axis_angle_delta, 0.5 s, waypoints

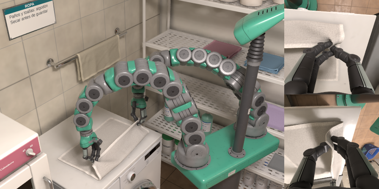R 378 328 931, -18 12 -98, -92 -38 13, 0, tips 0 -7 146, 12 6 148, -12 5 147. L 247 672 933, -15 -6 -99, -36 93 0, 0, tips 0 5 144, 12 -8 148, -12 3 143. Camera -899 1138 2051, 71 -46 -53, -55 -84 0

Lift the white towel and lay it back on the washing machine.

right position: 3.4 1.4 -3.1; rotation: -0.37 0.91 0.17 7.5; thumb: 0.0 2.6 -1.6; index: 0.0 -2.2 -1.1; middle: 0.0 -2.1 -1.1
left position: 3.1 1.1 -3.4; rotation: -0.35 0.94 -0.04 6.2; gripper: 0.0; thumb: 0.0 -2.1 -1.2; index: 0.0 2.2 -1.1; middle: 0.0 1.2 -0.6
